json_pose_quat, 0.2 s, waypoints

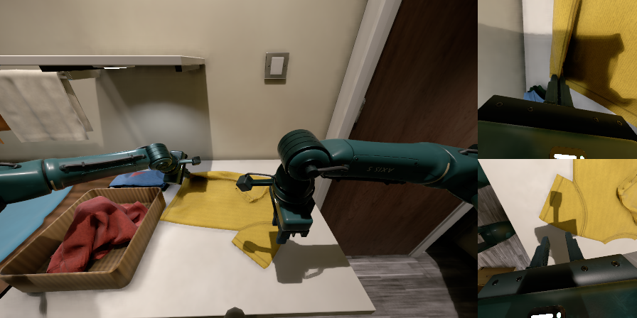R 342 -98 100, 9 1 -100, 100 1 9, 32. L 642 199 37, 63 -9 -77, -76 11 -64, 2. Base. Head -1 31. Camera 119 -2 427, 85 -2 -52, -2 -100 0
{"right": {"position": [0.342, -0.098, 0.100], "rotation": [0.027, 0.704, 0.709, 0.034], "gripper": 0.032}, "left": {"position": [0.642, 0.199, 0.037], "rotation": [0.222, -0.617, 0.711, -0.256], "gripper": 0.002}, "base": [0.000, 0.000, 0.000], "head": [-0.020, 0.548]}

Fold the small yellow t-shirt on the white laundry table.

{"right": {"position": [0.342, -0.098, 0.099], "rotation": [0.028, 0.703, 0.710, 0.033]}, "left": {"position": [0.638, 0.200, 0.028], "rotation": [0.227, -0.611, 0.712, -0.262], "gripper": 0.001}}
